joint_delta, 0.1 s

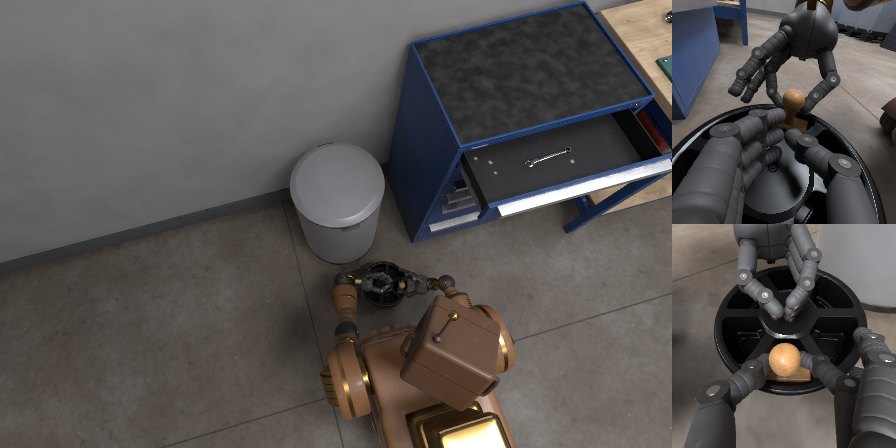R joints -17 12 93 61 -64 6, 390 -154 166, 29 68 -67, 92 -39 0, 19, tips 0 -18 144, 23 77 146, 0 19 147, -23 79 145. L joints 21 -10 34 -119 85 148, 422 -86 167, -26 -92 -30, -97 25 5, 0, tips 0 10 145, 23 -8 147, 0 -8 146, -23 -8 147. Torso joints 264. Camera 101 205 1975, 36 -7 -93, -27 -96 -3

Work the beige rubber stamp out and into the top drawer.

R493515512515501507485t500529485i500500500m500456471r500500500 L502502484493491496500t500500500i500500500m500500501r500492503
